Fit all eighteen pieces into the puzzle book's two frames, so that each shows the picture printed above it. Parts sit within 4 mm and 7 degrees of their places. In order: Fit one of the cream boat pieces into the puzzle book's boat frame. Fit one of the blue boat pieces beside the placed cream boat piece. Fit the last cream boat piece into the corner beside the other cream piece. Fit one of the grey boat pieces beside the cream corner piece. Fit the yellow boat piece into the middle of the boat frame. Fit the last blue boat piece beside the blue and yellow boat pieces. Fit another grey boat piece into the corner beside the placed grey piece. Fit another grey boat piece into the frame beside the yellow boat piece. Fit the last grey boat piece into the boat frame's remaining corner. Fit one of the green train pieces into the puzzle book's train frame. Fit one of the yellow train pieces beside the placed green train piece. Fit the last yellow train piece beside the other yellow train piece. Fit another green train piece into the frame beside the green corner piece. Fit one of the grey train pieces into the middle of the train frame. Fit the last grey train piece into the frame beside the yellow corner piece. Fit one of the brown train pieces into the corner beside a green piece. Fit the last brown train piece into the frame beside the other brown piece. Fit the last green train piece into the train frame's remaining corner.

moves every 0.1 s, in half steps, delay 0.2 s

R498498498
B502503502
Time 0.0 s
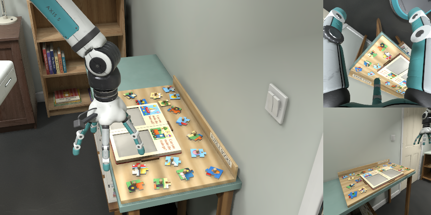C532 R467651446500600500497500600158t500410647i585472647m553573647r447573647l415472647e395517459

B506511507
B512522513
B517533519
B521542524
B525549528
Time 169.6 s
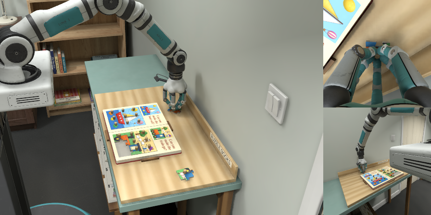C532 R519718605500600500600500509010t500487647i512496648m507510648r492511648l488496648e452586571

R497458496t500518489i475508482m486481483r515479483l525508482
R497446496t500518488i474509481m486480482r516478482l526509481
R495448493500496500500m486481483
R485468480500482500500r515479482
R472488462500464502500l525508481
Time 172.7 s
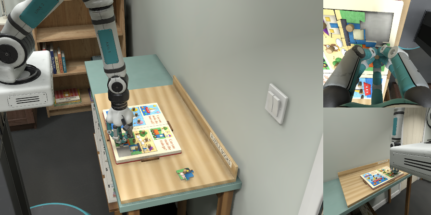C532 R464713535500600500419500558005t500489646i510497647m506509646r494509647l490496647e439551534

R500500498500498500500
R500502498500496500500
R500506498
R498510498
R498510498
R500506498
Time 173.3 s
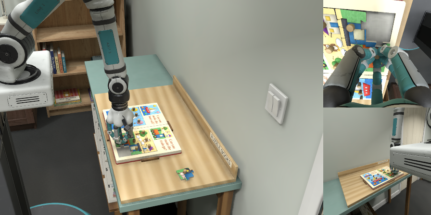C532 R464714534500600500417500556005t500489646i510497647m506509646r494509647l490496647e440553534

R500502498
hold
hold
Rt500509495i487504492m492490493r507488492l514504492
Rt500501500i499500500m500499500r500499500l501500500
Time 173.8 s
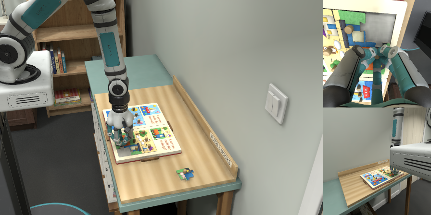C532 R464715534500600500418500557005t500489646i510497647m506509646r494509647l490496647e441553534

Rt500499500i501500500m500501500r500501500l499500500
Rm500500499
Rt500500499i500500499m500500499r500500499l500500499
Rt500499499i500500499m500500499r499500499l499500499
Rt500497499i502499499m501502499r498502499l498499499
hold
Rt500499500
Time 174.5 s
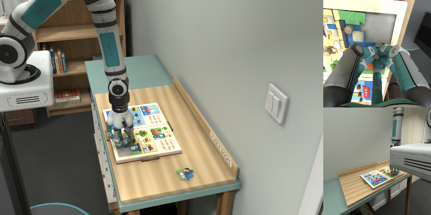C532 R464715534500600500418500557011t500486646i513496647m508511646r492511647l487496647e441553534

Rl499500500
R498490500t500497501i504499501m502503501r498503501l496499501
R498476500i503499500r498503500
R500462498m502502501l497499500
R501456496500502500500
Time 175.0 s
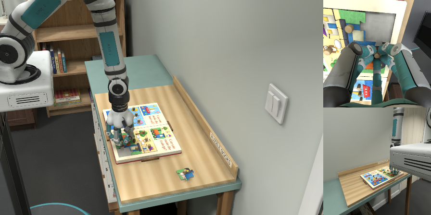C532 R464713535500600500418500557019t500482647i517495647m510514646r490514647l483494647e439552534

R513466490500510500500
R529484479500524500500
R551496465500540500500
R575500451500558500500
R590500443500568500500
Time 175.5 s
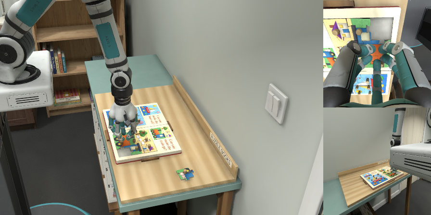C532 R471706530500600500429500571021t500481647i517494646m511515647r489515646l482494646e435548531

R595498438500574500500
R597498436500576500500
R599498435500576498500
R599498437500578498500
R597498438500578500500
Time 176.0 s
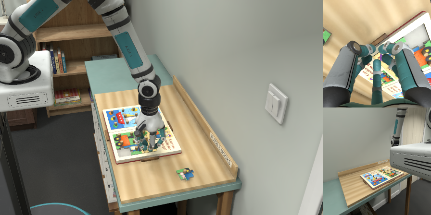C532 R498706513500600501492499600021t500481647i517494646m511515647r489515646l482494646e444558522

R592500440498572500500
R582500446498564498500
R564498459500550498500
R540496473500534498500
R520496487500518498500
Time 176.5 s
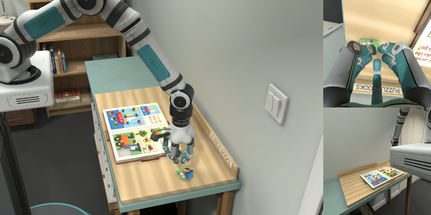C532 R522706498499600501553500585021t500481647i517494646m511515647r489515646l482494646e452571514

R505498495
hold
hold
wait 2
R498498502
hold
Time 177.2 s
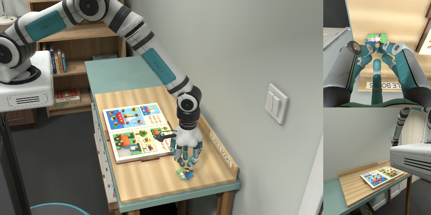C532 R524706496500600500560500580021t500481647i517494646m511515647r489515646l482494646e453573513

hold
hold
R498510500
R498524500
R498536500
R498542500
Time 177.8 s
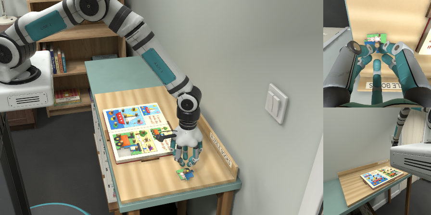C532 R524708496500600500560500580021t500481647i517494646m511515647r489515646l482494646e454574513

R498534500
R498522500t500502500i499500500m499499500r501499500l501501500
R498512500t500505500i496501500m497496500r503497500l504502500
Rt500505500
R498500500t500505500i496502500m497496500r503496500l505501500
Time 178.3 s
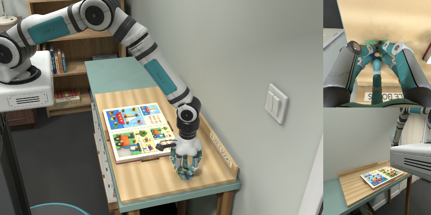C532 R524717496500600500560500580019t500482647i517494646m510514647r489515646l482494647e457580513

Rt500505500i496502500m497496500r503496500l505501500
Rt500505500i496502500m497496500r503496500l505501500
Rt500501499i495501500m499499499r500499500l505502500
Rt500500499i494502500l501500500
R498496500t500506497i495502497m495494496r504494497l506502496
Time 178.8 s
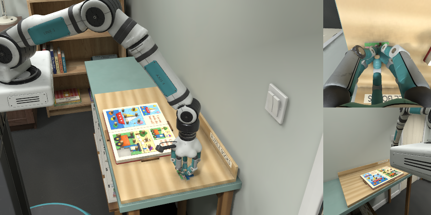C532 R524718496500600500560500580009t500488648i512496647m507510648r492511647l488496648e457580513

R498478500t500513494i486505490m490485491r510486491l516505490
R498460500t500519489i478507482m485478483r515479483l525508482
R496448501t500520487i476508481m484477481r516478481l526508480
R492448501500496500500
R477468510500484500500t500519488l525508481
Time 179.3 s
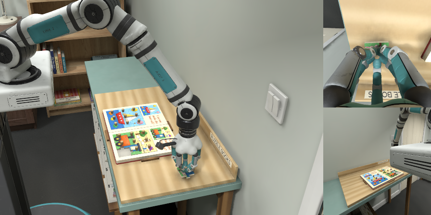C532 R524712496500600500560499580006t500490647i510497646m506509647r493510647l489497647e454575513

R459488519500472500500
R438498528500456500500
R421498535500442500500
R407498541500434502500
R404498542500430502500
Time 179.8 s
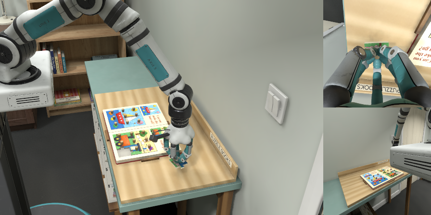C532 R514707501501600500535499594006t500490647i510497646m506509647r493510647l489497647e448564516

R404498542500428500500
R404498544500430500500
R404498544500430500500
R405498542500430500500
R415500538500436502500
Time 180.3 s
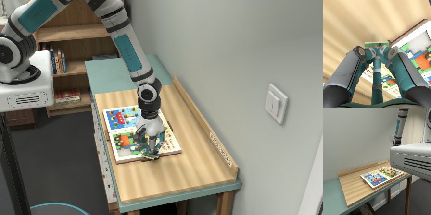C532 R487706513500600500469500595006t500490647i510497646m506509647r493510647l489497647e439553522

R426502532500446502500
R449508523500462500500
R467514511500478500500
R485518505
R496518501502498500500
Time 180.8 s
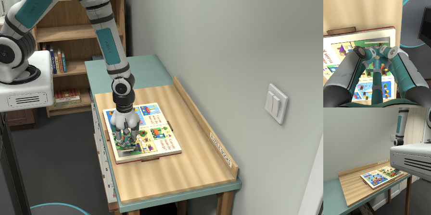C532 R468708522500600500428500569006t500490647i510497646m506509647r493510647l489497647e436549526

R498516500
R498510498
R500504498
R500502498
hold
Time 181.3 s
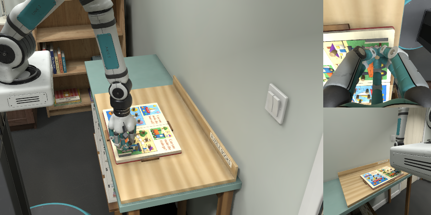C532 R467712523500600500426500567006t500490647i510497646m506509647r493510647l489497647e439552525

hold
hold
R498500498
R497502496500498500500
R498506498
R498508498
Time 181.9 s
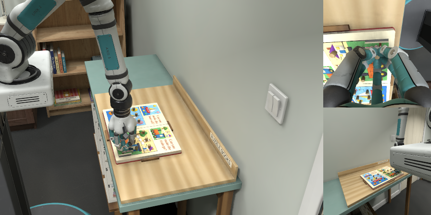C532 R467713522500600500426500567006t500490647i510497646m506509647r493510647l489497647e439552525

R498508498
R498508500
R498506500
Rt499519488i477509482m483479482
hold
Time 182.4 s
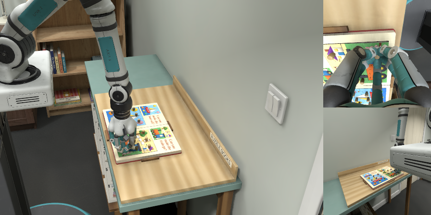C532 R468714522500600501425500566005t500489647i510496646m507508647r494509646l490496646e441554525

hold
R496500499
R496494499
R498492500
R498490500
hold
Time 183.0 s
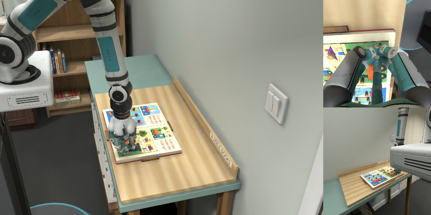C532 R467714522500600500425500567006t500490647i510497646m506509647r494509646l490497646e440553525

R498496498
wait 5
R498498498
hold
hold
R500500498500502500500
R500502498
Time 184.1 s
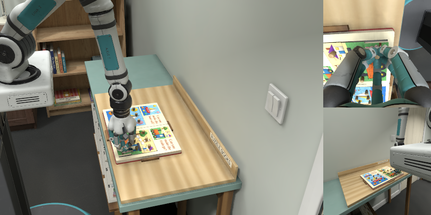C532 R467713522500600500425500567006t500490647i510497646m506509647r494509646l490497646e439552525

R500506498
R500508498
R498508498
R498506500
hold
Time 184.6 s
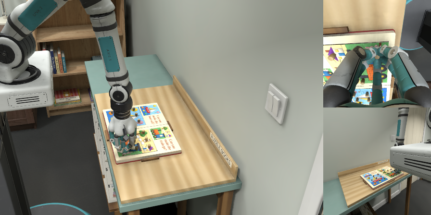C532 R468715522500600500426500567006t500490647i510497646m506509647r494509646l490497646e441554525

hold
R498500498
hold
hold
Rt500515491i482508487m487483486r511484487l519506487
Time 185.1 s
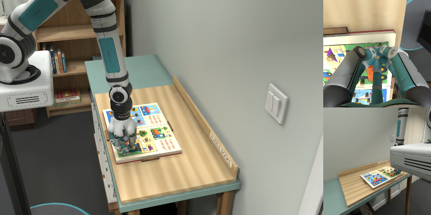C532 R468715522500600500426500567007t500489647i510497646m507510647r493510647l489496647e441554525

Rt500505497i494503496m495494496r504494496l507502496
Rt500499500i501500500m500501500r500501500l499500500
hold
Rt500499500m500500499r500500499
Ri500500499m500500499r500500499l500500499
Rt500497499i502499499m502502499r499502499l498499499
Rt500496499i504498499m502503499r498503499l497499499
Rm502503500r498503500l497499500
Ri502499500m501502500r499501500l499499500
R498496500t500498500i502500501m502502500r499501501l498499500
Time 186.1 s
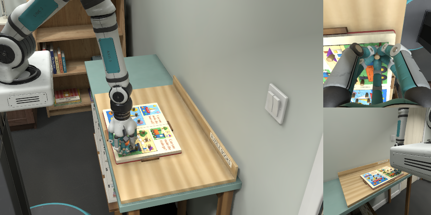C532 R467715522500600500426500567016t500484647i514495645m509513646r491514646l485495646e441554525

R498486500t500498500i502500501r499501501l498499500
R498472498t500498500i503499501
R498448498t500495500i505498500m503504500r497503500l495499500
R500422500t500492500i508497500m505506500r495506500l492498500
R500402500t500491500i509497500m506508500r494508500l491497500
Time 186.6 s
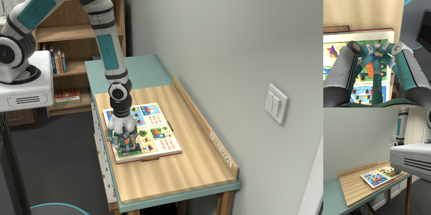C532 R467709522500600500426500567022t500481646i518494646m511516646r489515647l482494646e436549525

R498394498
R498400498
R500416498
R500440500
R500464500
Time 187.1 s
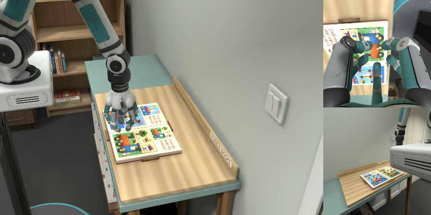C532 R467682522501600500426500567041t500472646i527491646m517523646r483523647l474491646e412534528

R500484498
R500494498
hold
hold
hold
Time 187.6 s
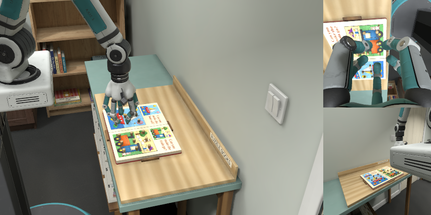C532 R467678522500600500426500567041t500472646i527491646m517523646r483523647l473491646e407533529

hold
hold
hold
hold
hold
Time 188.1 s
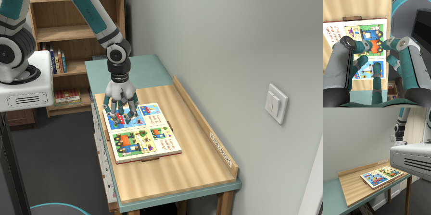C532 R467678522500600500426500567041t500472646i527491646m517523646r483523647l473491646e408533529

hold
hold
hold
hold
hold
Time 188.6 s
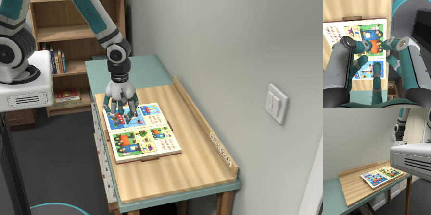C532 R467678522500600500426500567041t500472646i527491646m517523646r483523647l473491646e408533529

done
